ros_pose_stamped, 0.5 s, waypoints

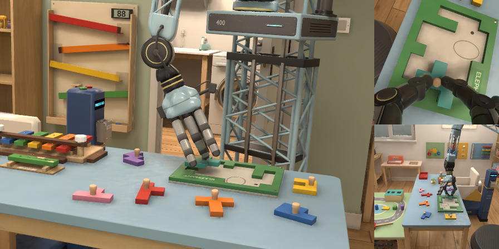R 553 178 61, -22 43 -88, 79 61 10, 11, tips 0 -18 176, 30 109 168, 0 17 178, -30 109 168. Camera 1534 885 388, -77 -60 -21, -62 78 6
pose: {position: {x: 0.5527, y: 0.1775, z: 0.0607}, orientation: {x: -0.418, y: -0.874, z: -0.151, w: 0.197}}
gripper: {position: 0.0112}
thumb: {thumb_x: 0.0000, thumb_y: -0.0178, thumb_z: 0.1759}
index: {index_x: 0.0303, index_y: 0.1095, index_z: 0.1683}
middle: {middle_x: 0.0000, middle_y: 0.0167, middle_z: 0.1778}
ring: {ring_x: -0.0303, ring_y: 0.1095, ring_z: 0.1683}

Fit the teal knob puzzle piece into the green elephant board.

pose: {position: {x: 0.5525, y: 0.1807, z: 0.0556}, orientation: {x: -0.418, y: -0.875, z: -0.150, w: 0.192}}
gripper: {position: 0.0000}
thumb: {thumb_x: 0.0000, thumb_y: -0.0141, thumb_z: 0.1747}
index: {index_x: 0.0303, index_y: 0.1099, index_z: 0.1681}
middle: {middle_x: 0.0000, middle_y: 0.0115, middle_z: 0.1758}
ring: {ring_x: -0.0303, ring_y: 0.1099, ring_z: 0.1681}
